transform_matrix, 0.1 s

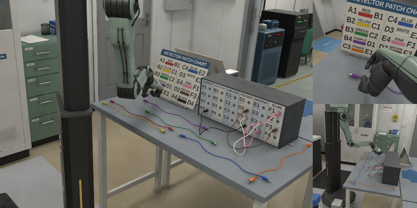R 395 548 49, -12 38 -92, 96 29 0, 13, tips 22 34 128, 23 79 130, 8 52 90, -13 48 80. Base. Camera -266 -1411 831, 32 87 -37, 95 -32 4
matrix: -0.264 0.957 -0.119 0.395 0.877 0.290 0.384 0.548 0.402 -0.003 -0.916 0.049; gripper: 0.013; thumb: 0.022 0.034 0.128; index: 0.023 0.079 0.130; middle: 0.008 0.052 0.090; ring: -0.013 0.048 0.080
base: 0.000 0.000 0.000

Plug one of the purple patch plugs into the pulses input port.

matrix: -0.268 0.956 -0.116 0.395 0.873 0.292 0.390 0.548 0.407 0.003 -0.913 0.049; middle: 0.008 0.053 0.090; ring: -0.013 0.048 0.079
